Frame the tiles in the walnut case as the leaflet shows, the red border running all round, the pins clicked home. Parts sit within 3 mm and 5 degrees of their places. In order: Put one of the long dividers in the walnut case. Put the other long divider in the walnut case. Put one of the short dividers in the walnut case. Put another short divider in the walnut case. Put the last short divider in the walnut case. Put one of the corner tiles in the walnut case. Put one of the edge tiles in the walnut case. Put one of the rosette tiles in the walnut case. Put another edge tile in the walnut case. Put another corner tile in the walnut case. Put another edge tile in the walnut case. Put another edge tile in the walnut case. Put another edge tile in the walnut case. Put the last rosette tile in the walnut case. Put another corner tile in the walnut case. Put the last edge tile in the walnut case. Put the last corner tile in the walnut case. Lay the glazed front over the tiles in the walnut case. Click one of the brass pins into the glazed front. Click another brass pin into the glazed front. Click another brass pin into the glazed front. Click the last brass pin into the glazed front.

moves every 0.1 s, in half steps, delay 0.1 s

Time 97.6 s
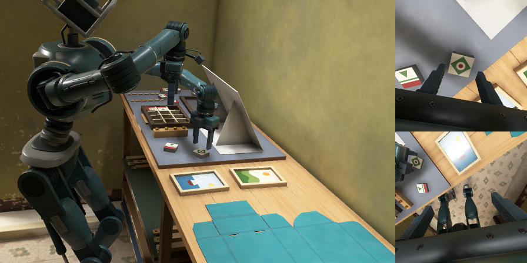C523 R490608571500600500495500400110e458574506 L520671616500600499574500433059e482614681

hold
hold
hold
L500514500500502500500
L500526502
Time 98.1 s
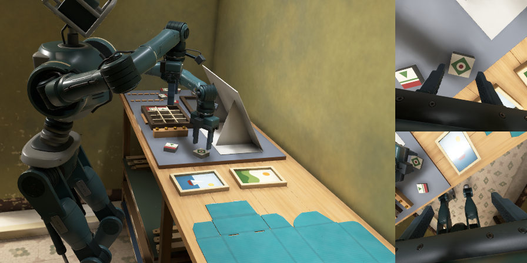C523 R490608571500600500495500400110e458574506 L520671616500600499574500433059e482615681

L500534502500502498500
L500530500500504498500
L500520500
hold
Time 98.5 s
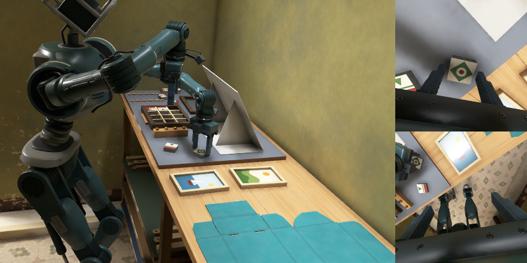C523 R490608571500600500495500400110e458574506 L520678616501600500573499431059e481618681

hold
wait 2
L500500500500500500460
L500500500500500500460
L500500500500500500460
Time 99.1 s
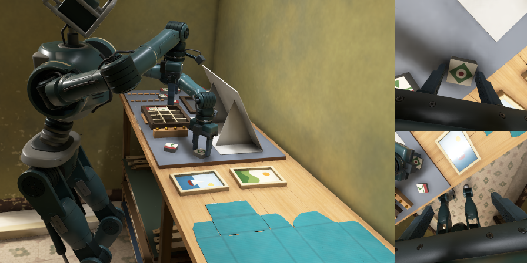C523 R490608571500600500495500400110e458574506 L520678616501600500572499431048e481618681

L500500500500500500460
L500498500500500500490e502492498
L500488500500500500490
L499472504500498500490
